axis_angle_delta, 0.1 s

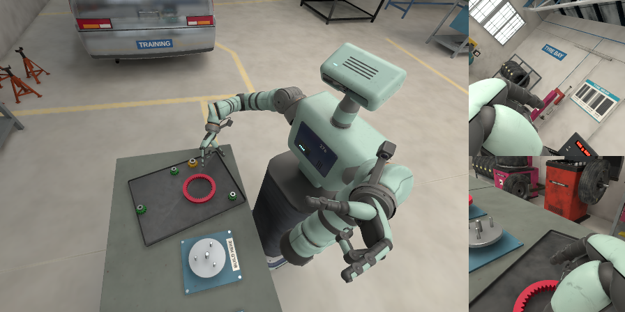R 402 -198 173, -11 63 -77, 99 16 0, 61, tips 13 -11 103, 13 89 104, 5 37 63. L 457 281 615, 93 -33 13, -31 -94 -16, 61, tips 13 11 103, 13 -89 104, 5 -36 63. Base. Camera 626 301 878, -34 -53 -77, -89 46 8

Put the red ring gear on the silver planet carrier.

right position: 0.0 0.0 -0.1; gripper: 5.7; thumb: 0.0 0.3 0.1; index: 0.0 -0.6 0.1; middle: 0.0 0.0 0.0
left position: 0.0 -0.1 -0.1; rotation: 0.09 0.12 -0.99 0.3; gripper: 5.7; thumb: 0.0 -0.3 0.1; index: 0.0 0.6 0.1; middle: 0.0 0.0 0.0
base: 0.0 0.0 0.0
